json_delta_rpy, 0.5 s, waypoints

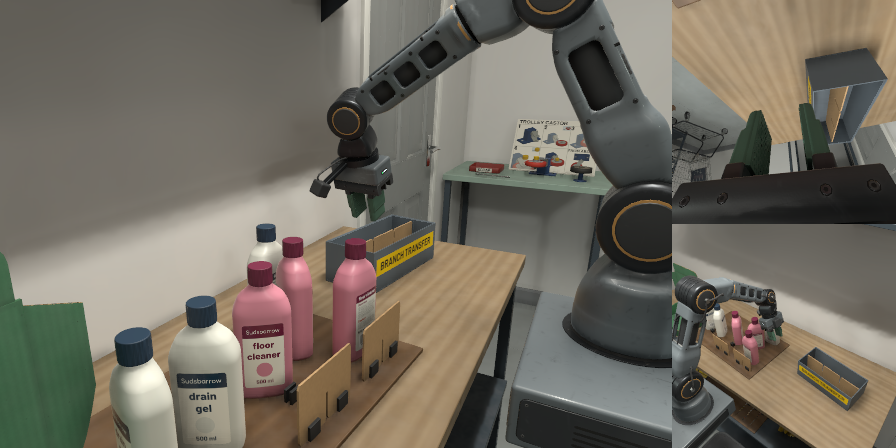R 492 -81 228, -4 -31 -95, 99 -14 1, 30. Base. Camera 132 711 456, 46 -84 -28, -88 -48 0

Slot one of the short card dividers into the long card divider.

{"arm": {"position": {"x": -59.9, "y": 194.2, "z": 11.2}, "rotation": {"roll": 12.9, "pitch": -1.5, "yaw": 2.9}}}
